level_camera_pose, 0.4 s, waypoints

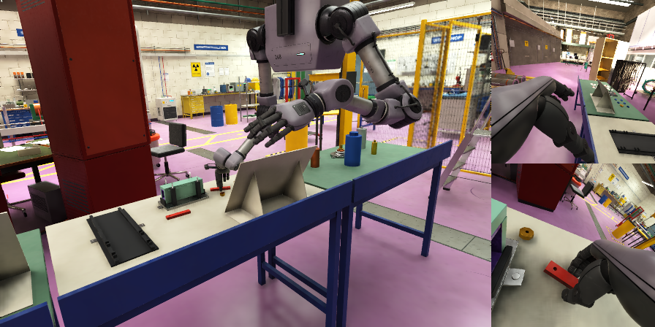R -161 554 1462, 0 100 0, -17 0 99, 31, tips 14 23 125, 22 69 125, 5 68 126, -11 40 66, -27 38 60. L 37 142 763, -70 66 26, 53 24 81, 96, tips 15 12 123, 26 -105 124, 5 -106 125, -16 -106 122, -40 -102 103. Base. Camera 569, -1 28 96, 100 4 0
R460638616500600500483500599031t500500500i500500500m500500500r500500500l500500500 L509535441430566526553524581096t500500500i500500500m500500500r500500500l500500500 B500500500

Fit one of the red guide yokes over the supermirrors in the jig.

R460638616500600500483500598005t500507500i499492500m500491500
